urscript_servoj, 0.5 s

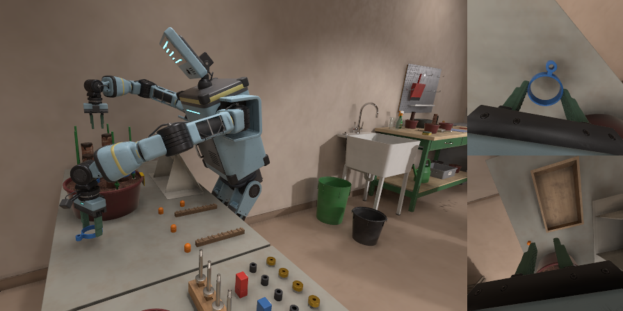R joints 138 50 -113 82 -73 90 -61, 552 -364 1071, 0 0 -100, -100 1 0, 34. L joints 105 27 -110 58 -83 67 -120, 619 257 807, 0 0 -100, 50 -87 0, 63. Torso joints 444. Base. Camera 607 1177 1301, -49 -83 -25, -87 50 4
servoj([2.4141, 0.8652, -1.9804, 1.4302, -1.2740, 1.5630, -1.0571]) # right
rq_move(177) # right
servoj([1.8321, 0.4661, -1.9150, 1.0049, -1.4502, 1.1701, -2.0882]) # left
rq_move(108) # left
set_torso([0.444])
set_base([0.000, 0.000, 0.0000])

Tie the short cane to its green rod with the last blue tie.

servoj([1.8728, 0.4873, -1.9056, 1.0465, -1.4455, 1.2086, -2.0731]) # left
rq_move(131) # left
set_base([0.000, 0.000, 0.0001])
